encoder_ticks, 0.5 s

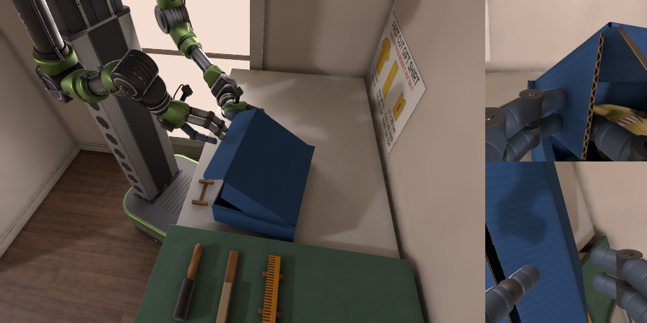R joints 2 -18 135 17 -103 -7, 458 -158 235, 79 30 -54, 58 -6 81, 41, tips 0 -30 146, 12 28 147, -12 28 147. L joints -21 -19 89 122 -32 -32, 501 38 130, 99 -14 -8, -13 -99 6, 0, tips 0 9 144, 12 -7 145, -12 -9 146. Torso joints 719. Base. Camera 773 -562 730, -33 56 -76, 87 49 -2
2071,1843,3581,2236,878,1970,41,0,-30,146,12,28,147,-12,28,147,1805,1835,3062,3440,1686,1687,0,0,9,144,12,-7,145,-12,-9,146,719,0,0,2048

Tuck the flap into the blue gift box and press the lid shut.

1912,1880,3525,2104,898,2027,43,0,-30,146,12,29,147,-12,29,147,1807,1835,3061,3435,1684,1694,0,0,-3,138,12,-4,144,-12,2,141,719,0,0,2048
